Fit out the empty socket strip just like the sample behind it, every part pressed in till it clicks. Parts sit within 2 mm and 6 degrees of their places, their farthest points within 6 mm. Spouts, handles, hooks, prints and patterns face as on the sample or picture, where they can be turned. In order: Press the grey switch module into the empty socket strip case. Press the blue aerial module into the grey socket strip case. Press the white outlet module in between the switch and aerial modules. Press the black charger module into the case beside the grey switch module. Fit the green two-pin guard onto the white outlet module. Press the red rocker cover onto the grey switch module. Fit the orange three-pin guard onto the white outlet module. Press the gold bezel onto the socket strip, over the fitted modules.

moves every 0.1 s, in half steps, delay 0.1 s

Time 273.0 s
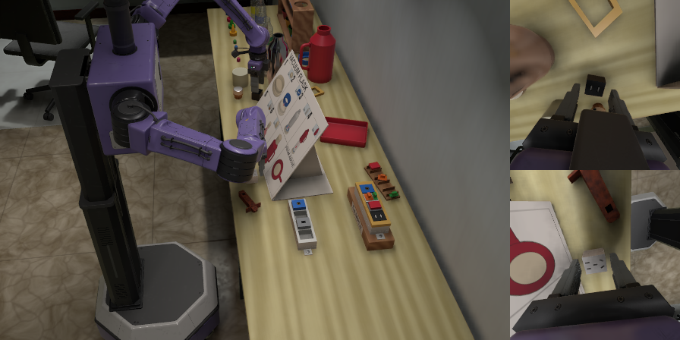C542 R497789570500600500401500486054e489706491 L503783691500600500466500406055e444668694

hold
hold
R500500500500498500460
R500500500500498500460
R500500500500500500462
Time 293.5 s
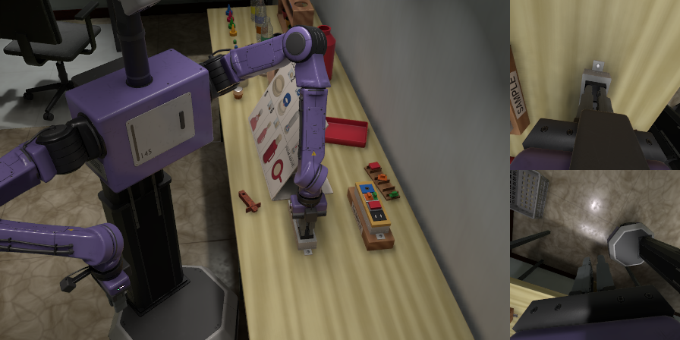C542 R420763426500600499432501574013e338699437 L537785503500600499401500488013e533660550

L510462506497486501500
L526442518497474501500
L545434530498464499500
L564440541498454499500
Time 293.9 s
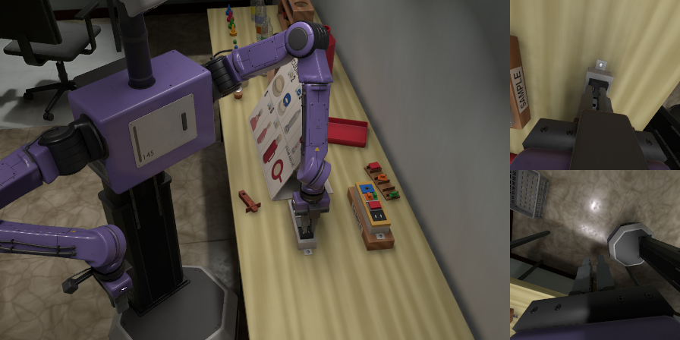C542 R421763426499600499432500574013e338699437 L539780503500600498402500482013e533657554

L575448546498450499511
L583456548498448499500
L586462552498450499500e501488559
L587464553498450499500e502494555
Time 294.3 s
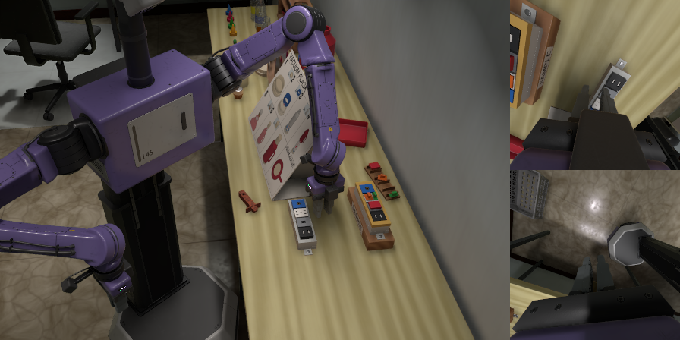C542 R421763426500600499432500574013e338699437 L552770511501600497412500453024e532652566

L586466555498450499500e503496549
L589470554499448497500e499496539
L590470552499448497500
L590474552499448497500
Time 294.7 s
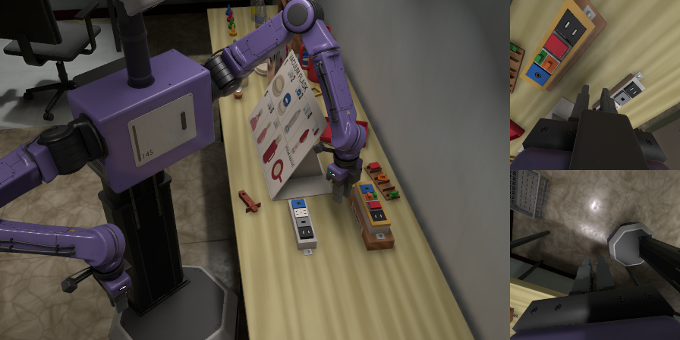C542 R421763426500600499432500574013e338699437 L566765520503600497429500430024e532652574

L592474553499448497500
L591478555499450497500
L592482556499450497500
L592488556499450497500
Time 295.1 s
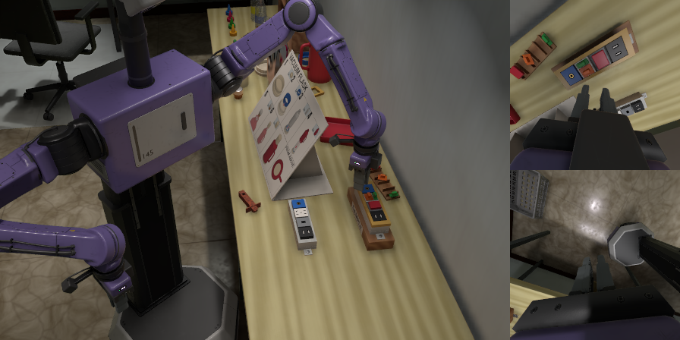C542 R421763426500600499432500574013e338699437 L581760529505600497452500412024e533652577

L593496554499448497500e519524504
L592508553500448496500e524532498
L590520552500448496500
L584540551500450496500
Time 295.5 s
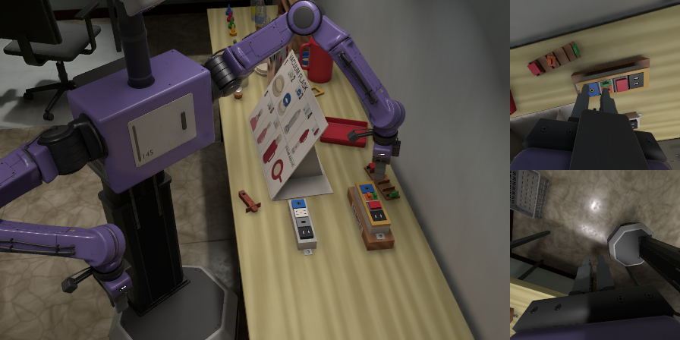C542 R421763426500600499432500574013e338699437 L594760537506600498476500403024e535656577

L575556546500450496500
L561574535500450496500
L546584525500452496500
L528584515502462497500
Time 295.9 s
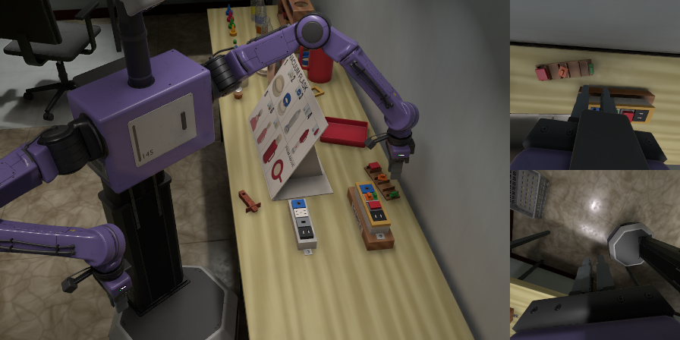C542 R421763426500600499432500574013e338699437 L607767545508600501504500400024e541664574

L514576508501472498500
L505554503
hold
L500512500
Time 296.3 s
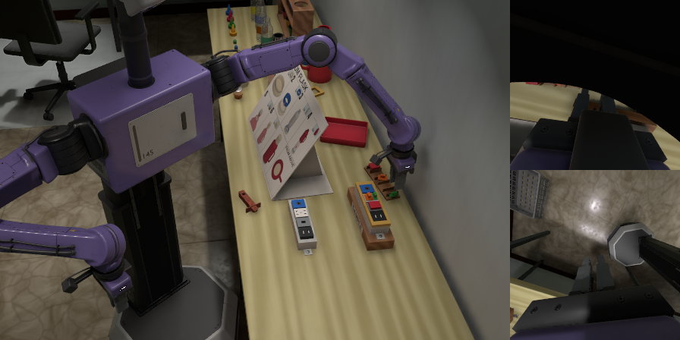C542 R421763426500600499432500574013e338699437 L611780547509600503523501403024e544673569

hold
hold
hold
hold
L501518503499500497500
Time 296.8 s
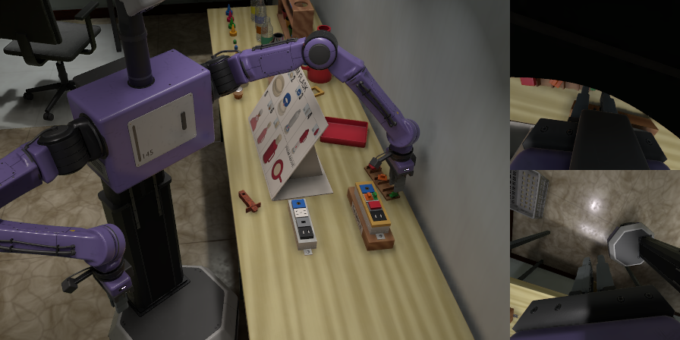C542 R421763426500600499432500574013e338699437 L611782547509600503523501403024e545674569

L500534504
L500544504
L501540503
L500528500
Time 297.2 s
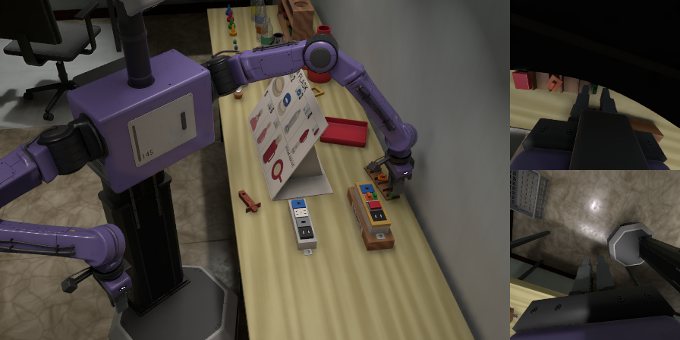C542 R421763426500600499432500574013e338699437 L611786547510599503524500403024e545676568

hold
L500504500
hold
hold
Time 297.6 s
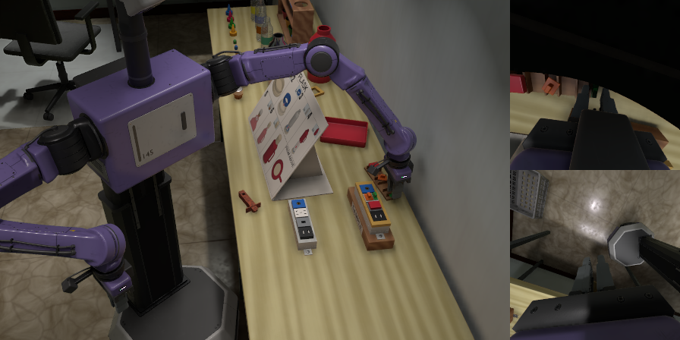C542 R421763426500600499432500574013e338699437 L611789547510599503523500403024e546679567

hold
L500500500500500500476
hold
hold
hold
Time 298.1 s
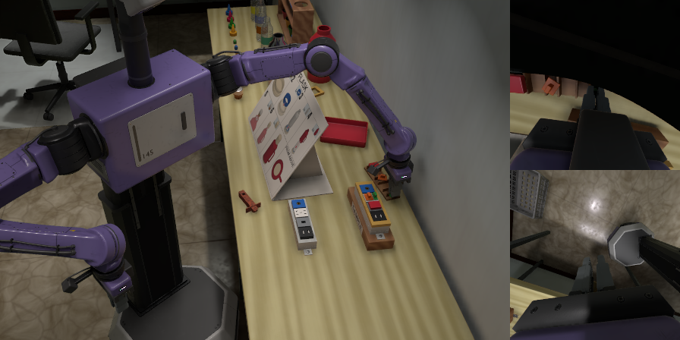C542 R421763426500600499432500574013e338699437 L611789547510599503523500403007e546679568

L500500500
hold
L500494500
L500482500
L500464500500494500500
L498446499500488500500
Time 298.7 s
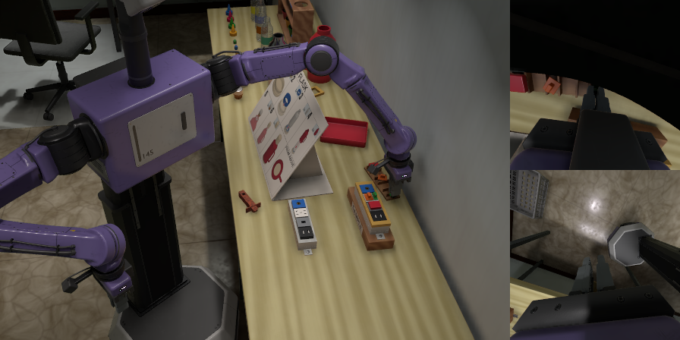C542 R421763426499600499432500574013e338699437 L611787547510599502524500403007e546677568

L494428499500478500500
L488412497500466500500e474436501
L475402492500458500500e465424495
L461400488502454501500e457418490
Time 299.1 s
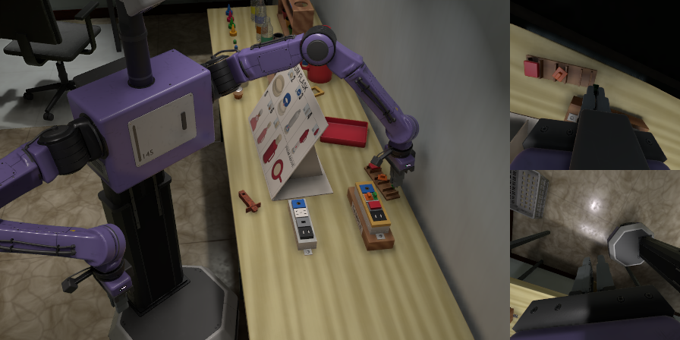C542 R421763426499600499432500574013e338699437 L609774546510599504539499408007e542667568

L443408482502452501500
L427422477501452503500
L413442470499452502500
L402460469499452502500
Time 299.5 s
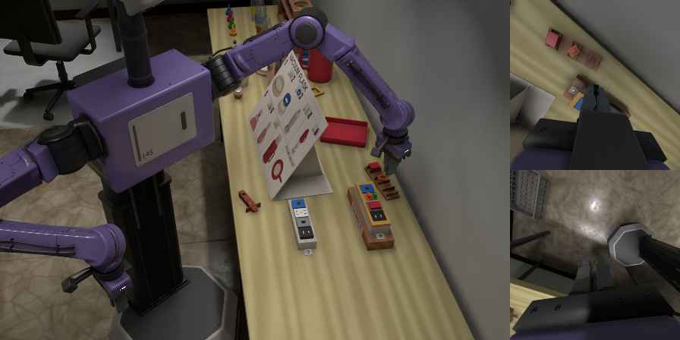C542 R421763426499600499433500574013e338699436 L599760543509599506562499422007e533654564

L396478467502450501500
L392492465502450501500
L391504464501450503500
L391512464499452502500
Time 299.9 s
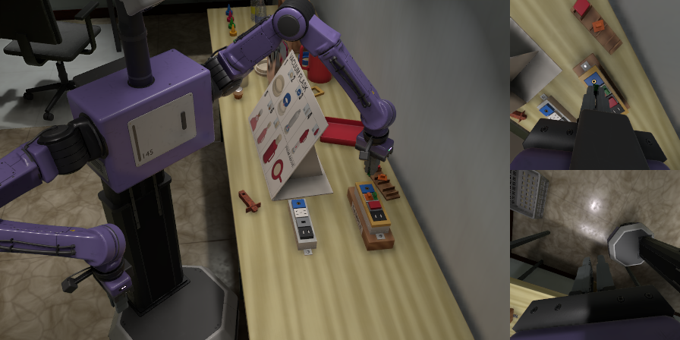C542 R421763426499600499432500574013e338699436 L584758538507599508579500439007e525647558

L392514465499452502500
L391518467500452500500
L391520467499452502500e445486455
L392522465499452502500e446490458
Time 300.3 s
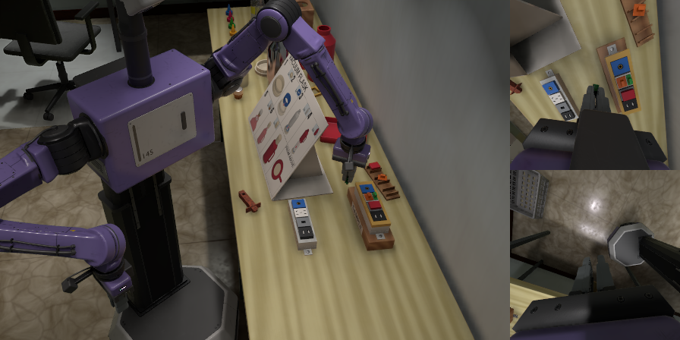C542 R421763426499600499432500574013e338699436 L566760532504599510593500463007e515642549

L394528466499452502500e450496458
L398534468502452501500e453502455
L404544470502452501500e464510452
L412556472499452502500e476518451
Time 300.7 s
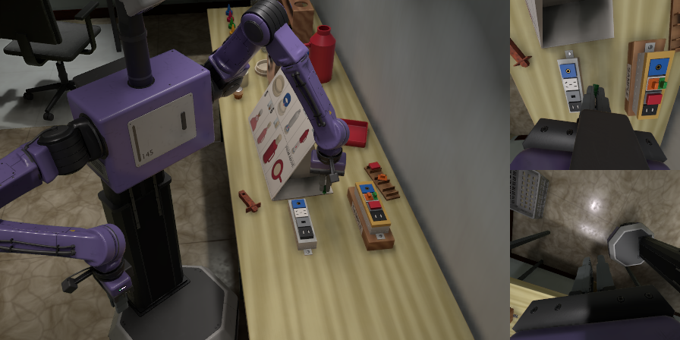C542 R421763426499600499432500574013e338699437 L547766526501599511600500493007e504641540

L431562479499460502500e493526454
L454564486499472502500e509532461
L476554493
L490538497500494500500
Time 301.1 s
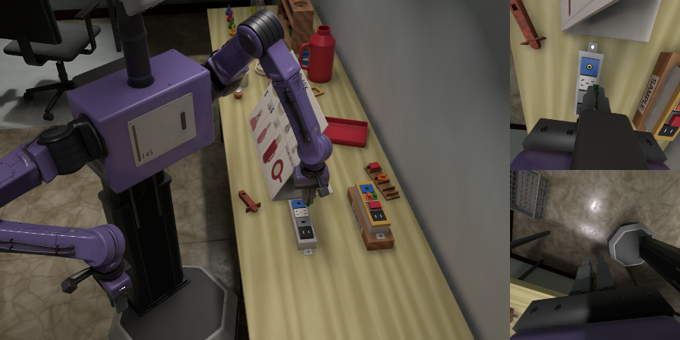C542 R421763426500600499432500574013e338699437 L539774523498599510599500511007e504645534

L498522499
L500510500
L500504500
hold
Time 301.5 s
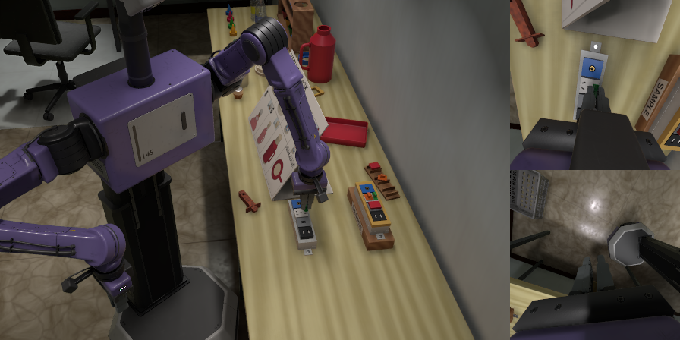C542 R421763426500600499432500574013e338699437 L538778523498599510599500512007e506648531

hold
L500502500
L500504500500502500500
L500506500
L500508500
L500512500
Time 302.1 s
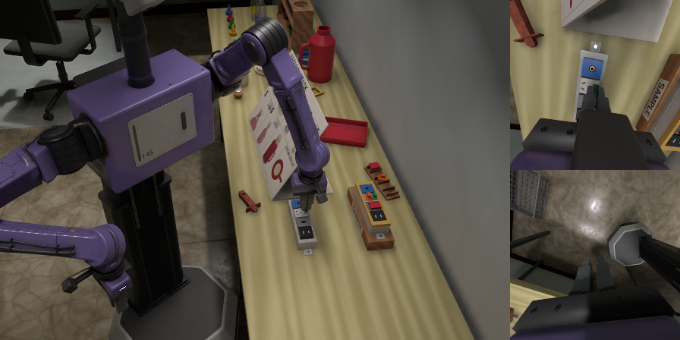C542 R421763426500600499432500574013e338699437 L538779522499599510599500512007e506649531

L500514500
hold
hold
hold
